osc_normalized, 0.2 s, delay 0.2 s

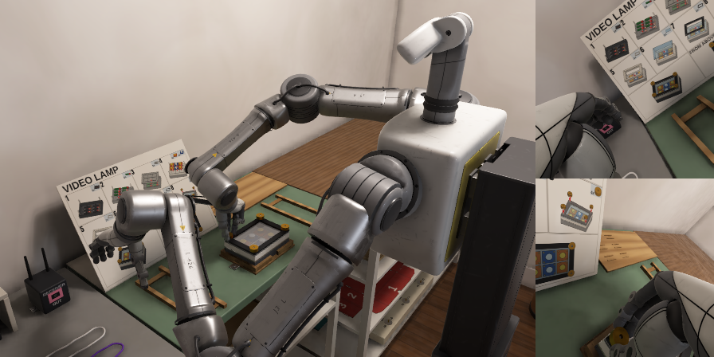R 556 92 78, 1 -1 -100, 43 -90 1, 16, tips 16 33 134, 26 66 136, 7 65 135, -11 45 63. L 541 439 162, 0 0 -100, -100 0 0, 104, tips 7 24 126, 25 -126 126, 7 -126 127, -11 -127 123. Base. Camera -246 914 830, 56 -70 -45, -78 -63 1

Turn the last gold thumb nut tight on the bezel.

[0.007, 0.002, -0.005, -0.003, 0.003, -0.709, 0.97, -0.005, -0.004, 0.006, 0.001, -0.010, 0.000, 0.000, 0.000, 0.000, 0.000, 0.007, -0.004, 0.000, 0.000, 0.000, 0.000, 0.000, 0.000, -1.00, 0.000, 0.000, 0.000, 0.000, 0.000, 0.000, 0.000, 0.000, 0.000, 0.000, 0.000, 0.000, 0.000, 0.000, 0.000]
